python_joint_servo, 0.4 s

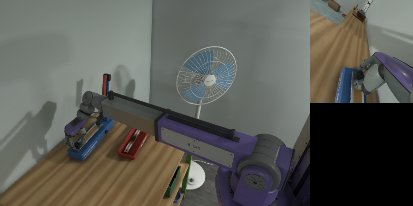R joints 30 86 257 37 -78 -83, 770 -281 80, 0 0 -100, 69 73 0, 29, tips 15 26 122, 24 70 123, 6 70 123, -8 32 78, -18 32 71. Torso joints 646. Base. Camera 385 493 860, 3 -83 -56, -100 -6 4
arm.servo_j([0.530, 1.497, 0.257, 0.650, -1.361, -1.442])
arm.gripper.move(0.029)
arm.move_thumb(0.015, 0.026, 0.122)
arm.move_index(0.024, 0.070, 0.123)
arm.move_middle(0.006, 0.070, 0.123)
arm.move_ring(-0.008, 0.032, 0.078)
arm.move_little(-0.018, 0.032, 0.071)
torso.move(0.646)
base.move(0.000, 0.000, 0.000)

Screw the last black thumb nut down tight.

arm.servo_j([0.528, 1.497, 0.255, 0.647, -1.346, -1.421])
arm.gripper.move(0.018)
arm.move_thumb(0.015, 0.032, 0.122)
arm.move_index(0.024, 0.064, 0.123)
arm.move_middle(0.006, 0.065, 0.123)
arm.move_ring(-0.008, 0.031, 0.077)
